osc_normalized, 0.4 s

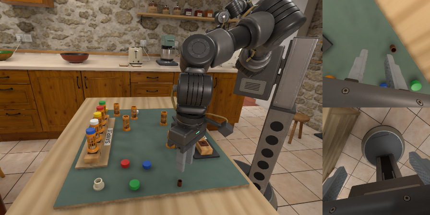R 317 15 1144, 0 0 -100, 0 -100 0, 110. L 97 815 910, 0 -1 -100, 9 100 -1, 31. Base. Camera -49 1160 1222, 52 -76 -38, -82 -58 5

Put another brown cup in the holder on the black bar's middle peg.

[0.000, 0.000, 0.000, 0.000, 0.000, 0.000, -1.00, -0.043, 0.180, -0.063, 0.000, 0.000, 0.000, 0.44, 0.000, 0.000, 0.000]
